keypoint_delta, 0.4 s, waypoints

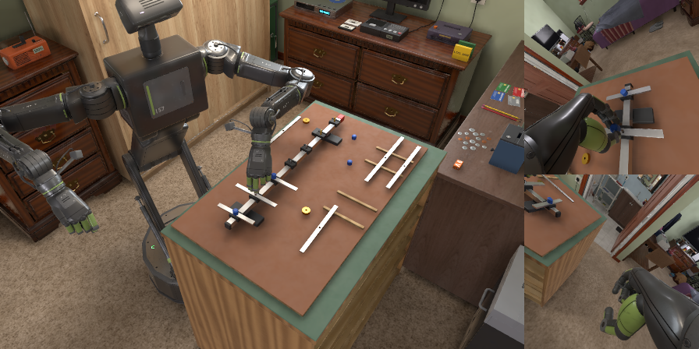R -516 913 734, 0 100 0, 78 0 -62, 15, tips 18 26 107, 17 68 107, 6 43 74, -10 40 66, -21 39 60. L -47 957 929, 0 100 0, 13 0 99, 9, tips 15 -33 124, 24 -57 126, 6 -57 125, -10 -43 56, -22 -42 51. Base. Camera 1926, -2 70 72, 100 3 0

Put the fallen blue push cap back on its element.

R500500500497500503504500498t500500501i500500500m500500500r500500499l501500500 L500524500498499490501499509t502487496i498507497m500505497r500500500l501501501 B500500500
